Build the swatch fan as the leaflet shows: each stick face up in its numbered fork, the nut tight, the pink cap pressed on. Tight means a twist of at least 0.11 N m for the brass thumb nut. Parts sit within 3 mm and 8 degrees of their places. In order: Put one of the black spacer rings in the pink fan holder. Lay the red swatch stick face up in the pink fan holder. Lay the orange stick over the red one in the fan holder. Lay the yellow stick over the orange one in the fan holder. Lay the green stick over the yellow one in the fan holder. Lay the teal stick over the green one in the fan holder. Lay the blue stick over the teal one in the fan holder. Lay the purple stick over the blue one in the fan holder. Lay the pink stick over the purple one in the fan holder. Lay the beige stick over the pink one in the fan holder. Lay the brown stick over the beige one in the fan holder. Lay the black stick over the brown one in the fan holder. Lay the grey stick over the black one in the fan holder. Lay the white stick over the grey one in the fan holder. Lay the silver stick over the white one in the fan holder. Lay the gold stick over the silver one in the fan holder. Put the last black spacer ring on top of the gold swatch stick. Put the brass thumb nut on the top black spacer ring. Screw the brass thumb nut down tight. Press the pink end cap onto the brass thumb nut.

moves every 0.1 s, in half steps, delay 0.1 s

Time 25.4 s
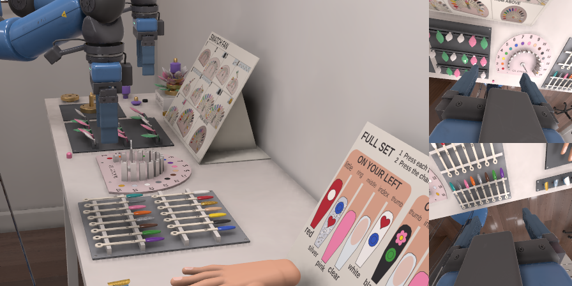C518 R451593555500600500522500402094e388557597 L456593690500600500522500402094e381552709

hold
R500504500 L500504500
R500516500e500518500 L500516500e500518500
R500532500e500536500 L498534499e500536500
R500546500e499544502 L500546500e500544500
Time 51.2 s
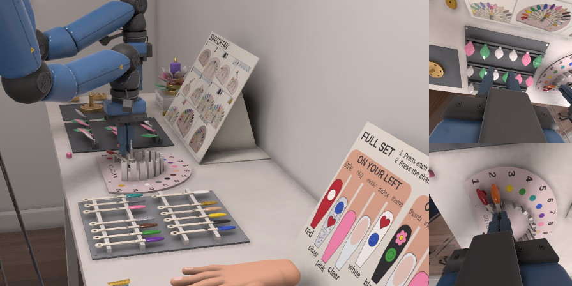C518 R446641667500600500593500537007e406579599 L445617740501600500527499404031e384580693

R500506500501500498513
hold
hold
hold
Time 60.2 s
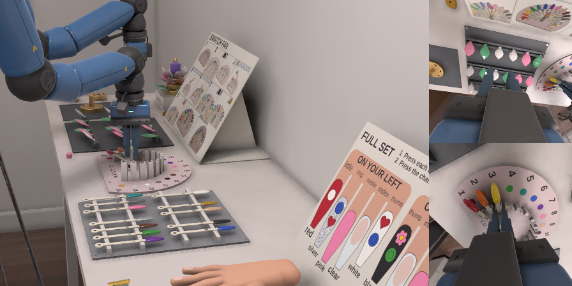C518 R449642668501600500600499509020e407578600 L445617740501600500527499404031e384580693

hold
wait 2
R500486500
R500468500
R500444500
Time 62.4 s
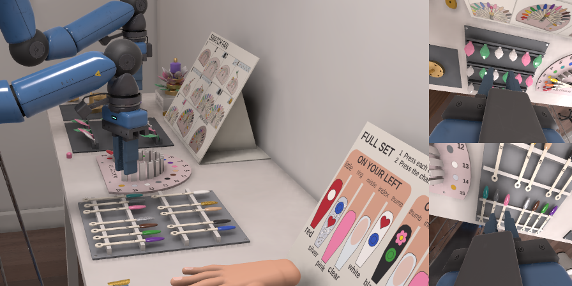C518 R455625587500600501560500420020e378583569 L445617740501600500527499404031e384580693

R510532378497544500500
R508544397497538500500
R508546419498530499500
R505538448498518499500
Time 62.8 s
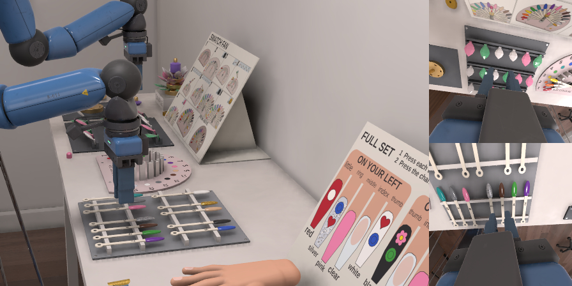C518 R457633563500600501533501406020e379583573 L445617740501600500527499404031e384580693

R503526474497508500500
R500514490
hold
hold
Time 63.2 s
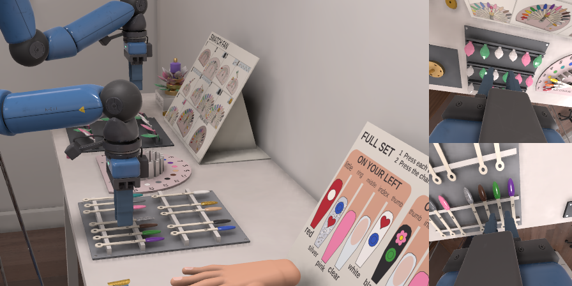C518 R457637558500600500527500404020e379583574 L445617740501600500527499404031e384580693

hold
R500514500
R500528500
R498532499
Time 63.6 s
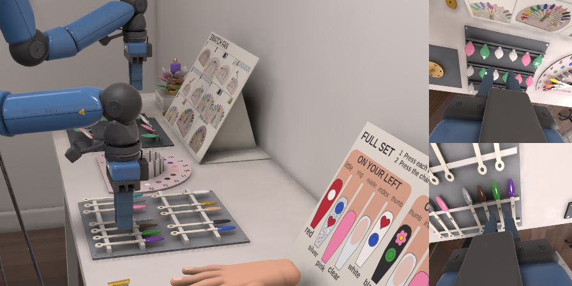C518 R457641558500600500527500404020e379583574 L445617740501600500527499404031e384580693

R498526499500500500480
R500516500
hold
hold
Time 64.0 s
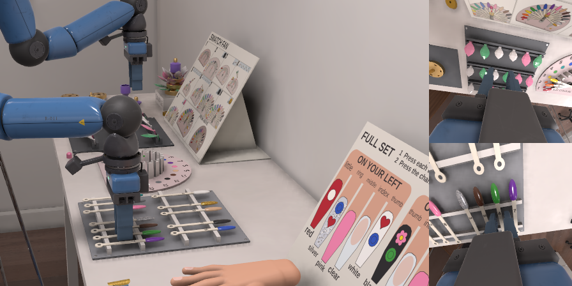C518 R457644558500600500527500404008e379583574 L445617740501600500527499404031e384580693

R500500500
hold
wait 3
R500486500
R500468500
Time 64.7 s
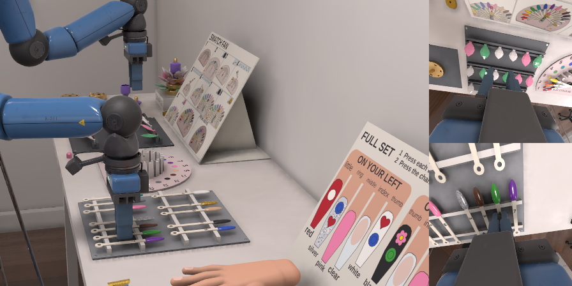C518 R457644558500600500527500404007e379583574 L445617740501600500527499404031e384580693

R499442502
R498424509500498500500
R498428534500490500500
R498442564500482500500
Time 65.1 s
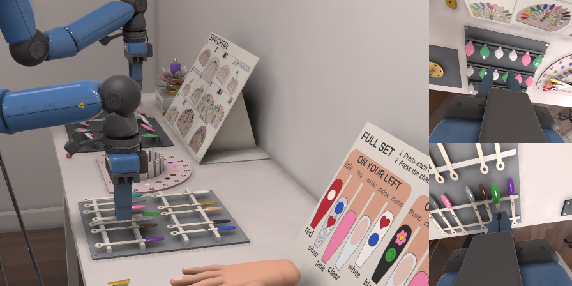C518 R457631559500600499529499404007e379583573 L445617740501600500527499404031e384580693

R497464594502474501500
R497486617502466501500
R497498627502462501500
R495500629502462501500
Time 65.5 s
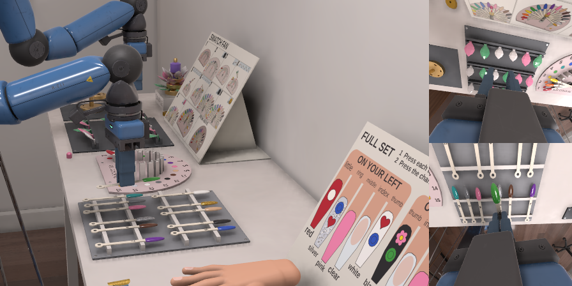C518 R456624581500600499549499413007e380584569 L445617740501600500527499404031e384580693

R495500629503462500500
R495500629503462500500
R494500630502464501500
R494500630502464501500
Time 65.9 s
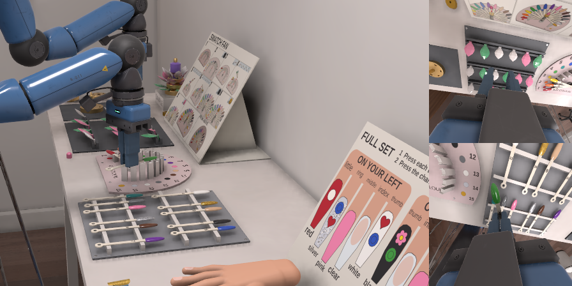C518 R455624609500600499571499430007e389584571 L445617740501600500527500404031e384580693

R497500630503462500500
R497500630503462500500
R494500630502462501500
R495500629502462501500
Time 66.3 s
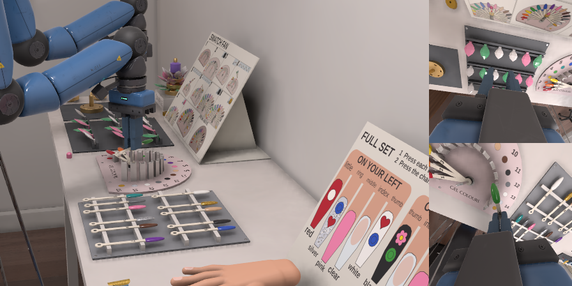C518 R454625637501600499588499452007e401583583 L445617740501600500527500404031e384580693

R496502622502464501500
R495506613503468500500
R495508587503476500500
R497508562503482500500
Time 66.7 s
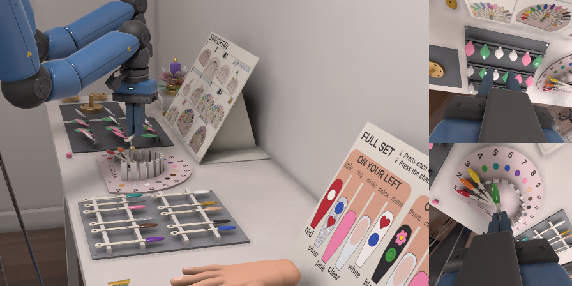C518 R453626662500600499597500476007e408578598 L445617740501600500527499404031e384580693

R500504533
R499502512500496500500
hold
hold
